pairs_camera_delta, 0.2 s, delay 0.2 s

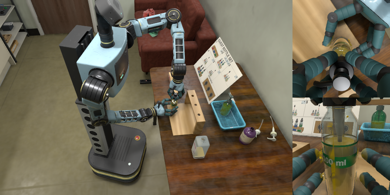R 180 53 1394, 91 -27 30, 40 69 -60, 53, tips 19 -35 131, 19 34 131, -19 33 131, -19 -34 131. L 183 -9 1326, 0 66 75, -87 -37 33, 9, tips 19 13 132, 19 -12 131, -19 -15 132, -19 16 132. Base. Camera 1132, 0 -66 -75

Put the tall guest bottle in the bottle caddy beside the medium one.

R: position x=-36 y=+10 z=-13 rotation rx=+0.0 ry=+0.1 rz=-0.1 grip=+6 thumb thumb_x=+0 thumb_y=-2 thumb_z=+0 index index_x=+0 index_y=+4 index_z=+0 middle middle_x=+0 middle_y=+4 middle_z=+0 ring ring_x=+0 ring_y=-4 ring_z=+0 | L: position x=+1 y=-19 z=-18 rotation rx=+0.0 ry=-8.1 rz=-9.0 grip=-9 thumb thumb_x=+0 thumb_y=-6 thumb_z=-3 index index_x=+0 index_y=+9 index_z=-5 middle middle_x=+0 middle_y=+13 middle_z=-5 ring ring_x=+0 ring_y=-13 ring_z=-5 | base forward=+0 left=+0 turn_left=+0.0
